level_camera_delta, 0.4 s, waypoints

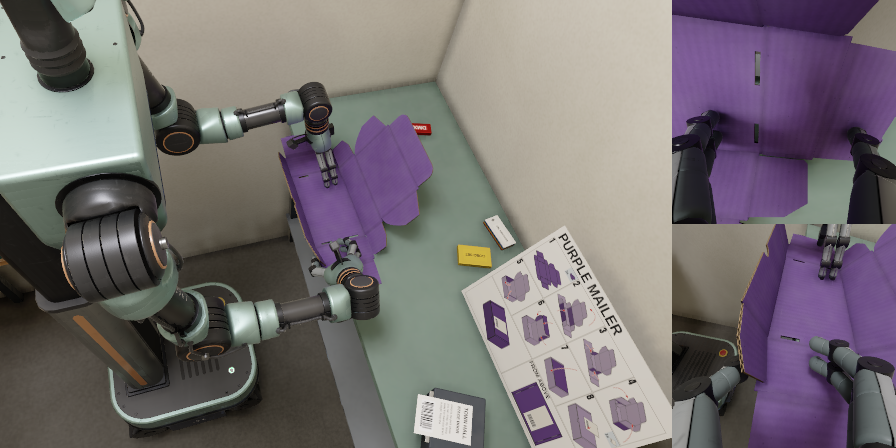R 92 1101 558, -23 64 74, 87 -20 45, 53, tips 0 -36 146, 12 34 146, -12 34 146. L 66 1119 846, 13 99 4, -37 1 93, 126, tips 0 76 145, 12 -74 146, -12 -74 147. Base. Camera 1136, 8 86 50, 100 -10 0

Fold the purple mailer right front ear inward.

R524488544503500502499t500501500i500500500m500500500 L490522498501501504492t500483505i500533507 B500500500
